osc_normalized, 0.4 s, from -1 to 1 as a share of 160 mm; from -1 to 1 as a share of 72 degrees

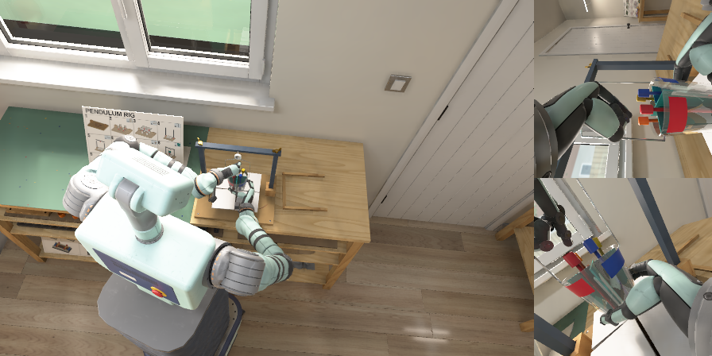R 486 -1 119, 40 90 -17, 91 -41 0, 66, tips 13 -2 105, 20 78 105, 6 77 106. L 495 18 230, 76 21 -62, -53 75 -40, 0, tips 18 -37 67, 14 -40 104, 5 -37 63. Base. Camera -264 -364 1486, 51 16 -84, 41 -91 7

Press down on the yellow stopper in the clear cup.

[0.000, 0.000, 0.000, 0.000, 0.000, 0.000, -0.27, 0.000, 0.000, 0.000, 0.000, 0.000, 0.000, 0.000, 0.000, 0.000, 0.063, -0.169, -0.027, -0.005, -0.007, -0.185, 1.00, 0.000, 0.000, 0.000, 0.000, 0.000, 0.000, 0.000, 0.000, 0.000, 0.000, 0.000, 0.000]
